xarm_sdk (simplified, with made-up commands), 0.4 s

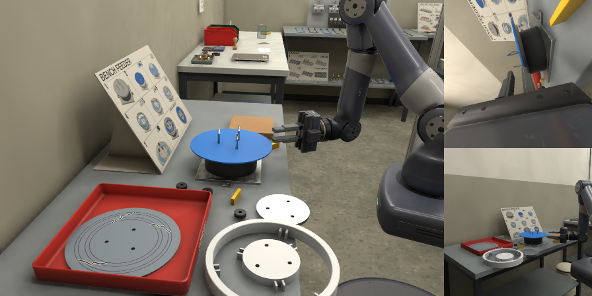R 464 83 84, 74 68 1, 1 1 -100, 18. Camera 216 1001 479, 37 -83 -42, -91 -42 1
arm.set_servo_cartesian([464.2, 83.5, 83.6, -89.3, -0.1, -47.5])
arm.set_gripper_position(142)

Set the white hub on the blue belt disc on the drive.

arm.set_servo_cartesian([460.8, 90.1, 143.5, -87.1, -11.5, -38.2])
arm.set_gripper_position(451)
